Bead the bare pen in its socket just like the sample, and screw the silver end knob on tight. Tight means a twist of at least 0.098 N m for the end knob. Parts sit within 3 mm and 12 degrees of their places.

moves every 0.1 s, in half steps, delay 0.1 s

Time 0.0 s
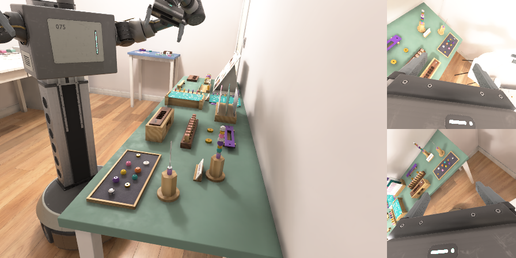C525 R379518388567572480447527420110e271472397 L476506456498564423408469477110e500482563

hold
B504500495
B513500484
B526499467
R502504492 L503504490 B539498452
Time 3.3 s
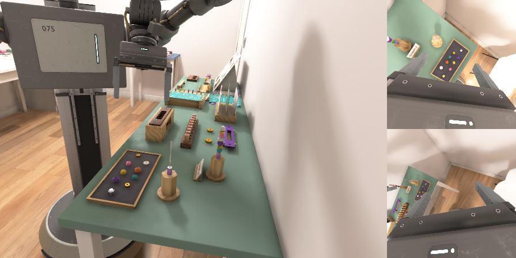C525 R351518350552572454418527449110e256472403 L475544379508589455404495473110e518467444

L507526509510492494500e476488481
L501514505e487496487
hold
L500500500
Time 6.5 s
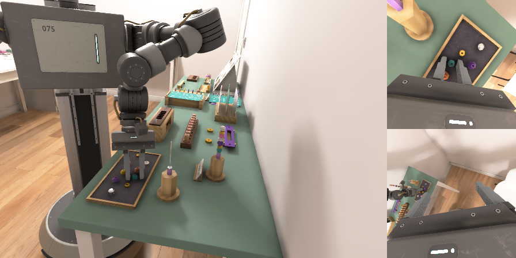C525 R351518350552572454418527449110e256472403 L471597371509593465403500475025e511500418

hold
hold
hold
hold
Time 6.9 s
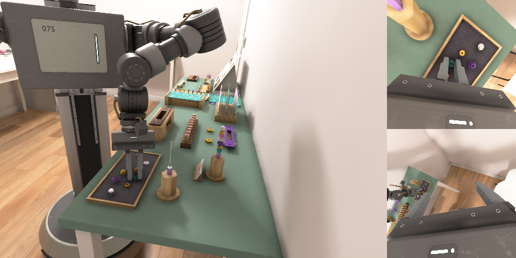C525 R351518350552572454418527449110e256472403 L471597371509593465403500475014e511500418

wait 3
L502482501
L502462501
L505436499e501448514
L508420498e503434523
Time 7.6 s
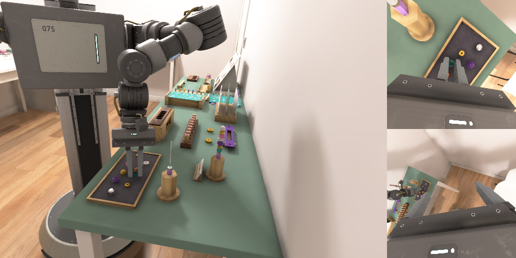C525 R351518350552572454418527449110e256472403 L471594371510593465403500475014e511498419

L517406494500498500500e507430532
L526406495500496500500e510436538
L537404492500494500500e514440543
L548414489502494501500e514450543
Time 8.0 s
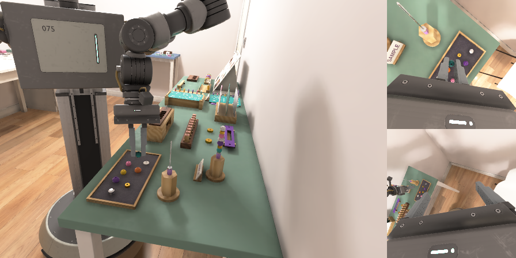C525 R351518350552572454418527449110e256472403 L474575370510593465404500474014e512484425

L563428484502494501500
L571446482500494500500
L565464485498494499500
L551478488
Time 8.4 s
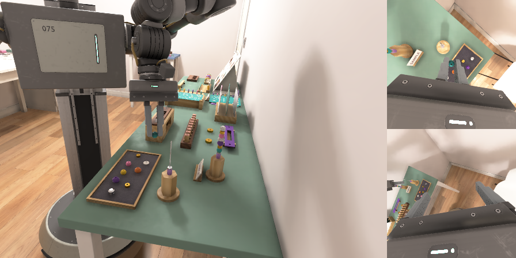C525 R351518350552572454418527449110e256472403 L486560367511593466405500470014e517476434

L530488492500498500500
L516492496500498500500
hold
hold
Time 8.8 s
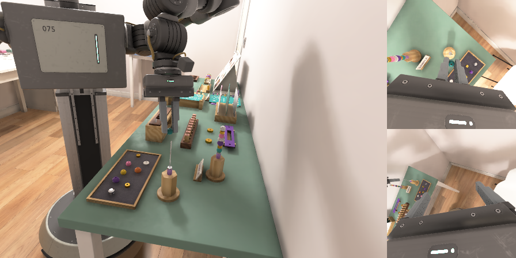C525 R351518350552572454418527449110e256472403 L494557365512593466405500467014e519476437

hold
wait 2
L503500490
L506502482
L508504479
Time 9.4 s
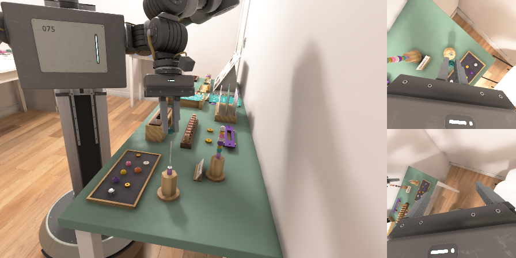C525 R351518350552572454418527449110e256472403 L494557364512593466406500467014e519476437

L507504481
L504504489
L501506494
L501508498
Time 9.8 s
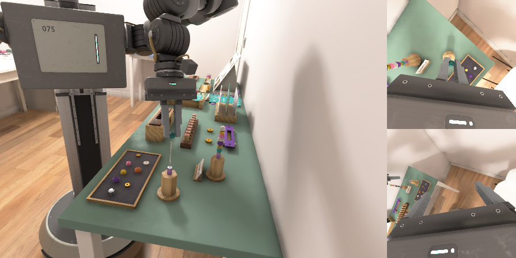C525 R351518350552572454418527449110e256472403 L496557360512593466406500467014e518477435

L500510500
L500510500
L500508500
L500506500
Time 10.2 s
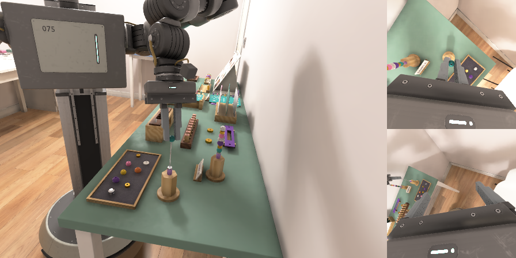C525 R351518350552572454418527449110e256472403 L496559360512593466406500467014e518478434

hold
hold
hold
L500514500
L500534500
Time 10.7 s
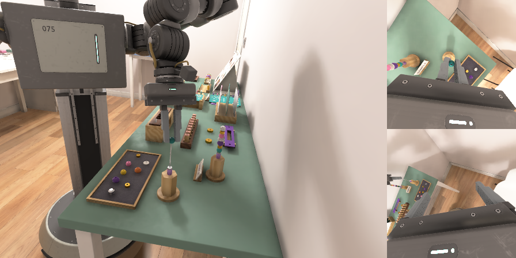C525 R351518350552572454418527449110e256472403 L496560360512593466406500467014e518479434

L502554501
L502562501e504530486
L500558500
L499546502
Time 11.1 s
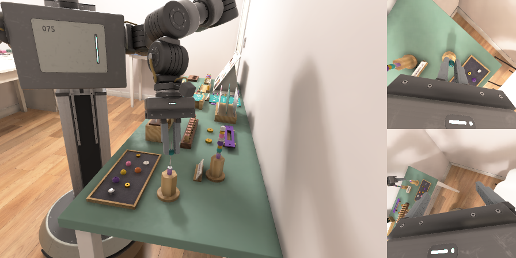C525 R351518350552572454418527449110e256472403 L496570360512593466406500467014e519484432

L500530500
L500518500500500500510
L500506500500500500509
hold
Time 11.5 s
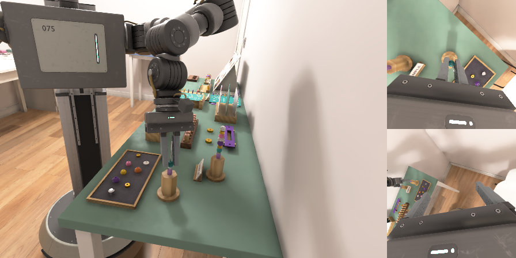C525 R351518350552572454418527449110e256472403 L496577360512593466406500467014e519488430

hold
hold
hold
hold
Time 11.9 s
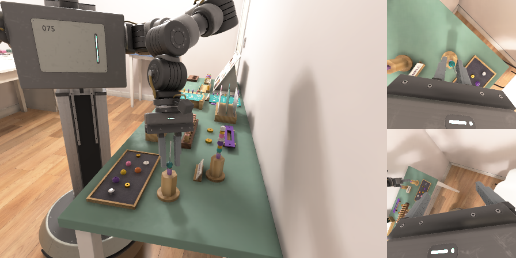C525 R351518350552572454418527449110e256472403 L496577360512593466406500467023e519488430

L493498519
L484496539
L461496554500498500500
L437498556500496500500
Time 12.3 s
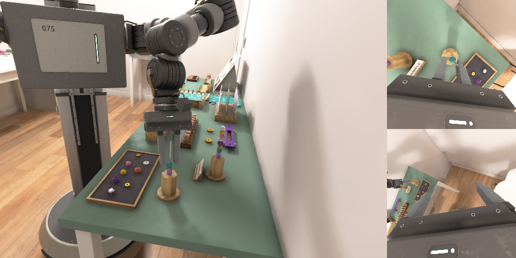C525 R351518350552572454418527449110e256472403 L494577364512593466406500467023e520488432

L410506542501492498500
L400514520501488498500e433488437
L407536492500486500500e422508424
L428554472500486500500
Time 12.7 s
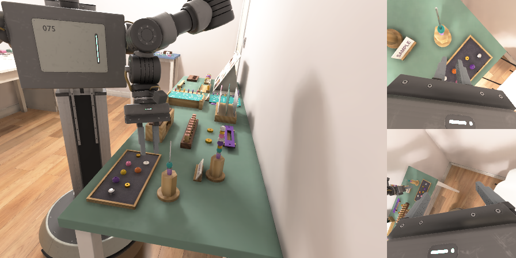C525 R351518350552572454418527449110e256472403 L478578373514593466407500462023e513485425

L460558465500488500500
L484552468500490500500
L498534476499492502500
L498518487
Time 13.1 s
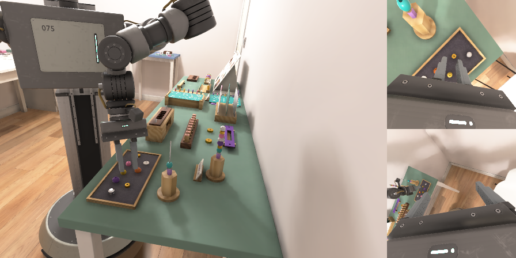C525 R351518350552572454418527449110e256471403 L468589366518593468411501454023e501493413

L500504496
hold
hold
L500500500
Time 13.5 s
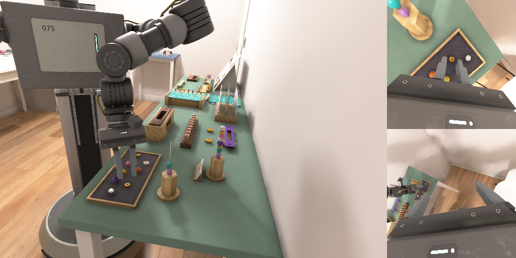C525 R351518350552572454418527449110e256471403 L467591365517593468412500452023e501495412

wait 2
L503514495
L503528490
L504532489
L503524490
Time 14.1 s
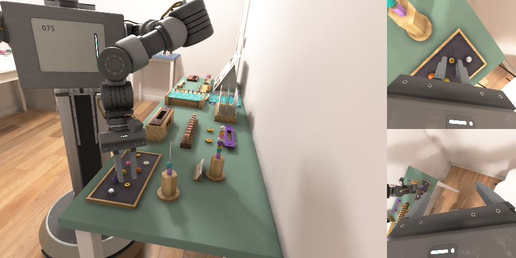C525 R351518350552572454418527449110e256471403 L468594364517593468412500452023e500498411

L503514495
hold
hold
L500500500500500500477
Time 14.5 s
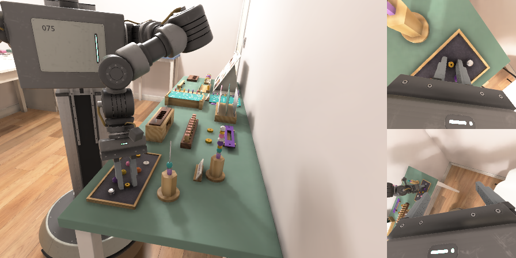C525 R351518350552572454418527449110e256471403 L468598362517593468412500452023e500500411

L500500500
hold
hold
hold
